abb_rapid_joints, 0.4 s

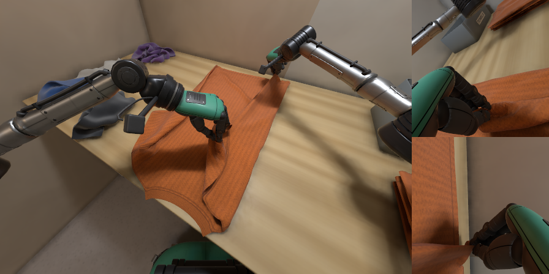R joints 96 34 -72 59 39 -54 4, 810 -311 56, 29 -51 -81, 93 35 11, 0, tips 14 45 123, 22 52 126, 5 45 124, -13 47 121, -27 49 109. L joints 82 46 -63 119 99 -56 -26, 436 -28 71, 2 -29 -96, 0 96 -29, 0, tips 15 -40 124, 22 -52 126, 2 -49 126, -12 -47 122, -27 -49 109. Torso joints 124. Base. Head 0 34. Camera 213 0 348, 62 0 -78, 0 -100 0
T_ROB_R: MoveAbsJ [96.4,34.1,-72.3,59.2,39.0,-53.8,3.5], vmax, fine, tool0;
T_ROB_R: g_MoveTo 0.0;
T_ROB_R: Set_thumb [14.4,44.8,123.1];
T_ROB_R: Set_index [22.5,51.9,126.2];
T_ROB_R: Set_middle [4.9,44.6,124.0];
T_ROB_R: Set_ring [-12.7,46.6,121.2];
T_ROB_R: Set_little [-27.2,49.0,109.4];
T_ROB_L: MoveAbsJ [82.3,45.5,-62.9,119.1,99.4,-55.7,-25.5], vmax, fine, tool0;
T_ROB_L: g_MoveTo 0.0;
T_ROB_L: Set_thumb [14.8,-39.5,124.1];
T_ROB_L: Set_index [21.7,-51.6,126.1];
T_ROB_L: Set_middle [2.1,-49.1,125.6];
T_ROB_L: Set_ring [-12.1,-47.1,121.9];
T_ROB_L: Set_little [-27.4,-49.1,109.3];
Set_torso [124.3];
Set_base [0.0,0.0,0.0];
Set_head [0.0,34.5];

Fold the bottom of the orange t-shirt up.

T_ROB_R: MoveAbsJ [95.9,29.6,-72.8,54.2,37.0,-52.4,4.9], vmax, fine, tool0;
T_ROB_R: Set_thumb [21.3,83.1,98.0];
T_ROB_R: Set_index [17.9,24.9,111.7];
T_ROB_R: Set_middle [5.1,35.8,118.5];
T_ROB_R: Set_ring [-12.7,46.4,121.1];
T_ROB_R: Set_little [-27.6,49.4,109.4];
T_ROB_L: MoveAbsJ [76.0,49.6,-60.6,117.2,104.3,-53.2,-36.1], vmax, fine, tool0;
T_ROB_L: Set_thumb [21.7,-81.0,98.9];
T_ROB_L: Set_index [18.1,-24.5,112.0];
T_ROB_L: Set_middle [5.6,-36.3,118.2];
T_ROB_L: Set_ring [-12.1,-47.4,121.9];
T_ROB_L: Set_little [-27.4,-49.8,109.3];
Set_base [0.0,-0.2,0.0];
